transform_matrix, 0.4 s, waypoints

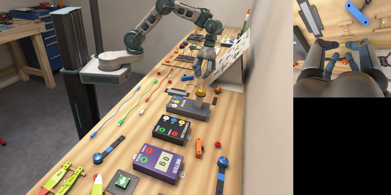R 621 -71 78, -9 -19 -98, 95 28 -15, 33, tips 0 -26 158, 26 0 157, 0 26 157, -26 0 157. Base. Camera 428 -1092 570, -10 83 -55, 99 13 1
matrix: -0.302 0.949 -0.095 0.621 0.940 0.280 -0.193 -0.071 -0.157 -0.147 -0.977 0.078; gripper: 0.033; thumb: 0.000 -0.026 0.158; index: 0.026 0.000 0.157; middle: 0.000 0.026 0.157; ring: -0.026 0.000 0.157
base: 0.000 0.000 0.000

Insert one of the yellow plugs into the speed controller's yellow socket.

matrix: -0.302 0.949 -0.092 0.622 0.941 0.281 -0.191 -0.072 -0.155 -0.144 -0.977 0.075; thumb: 0.000 -0.024 0.157; index: 0.024 0.000 0.156; middle: 0.000 0.024 0.156; ring: -0.024 0.000 0.156
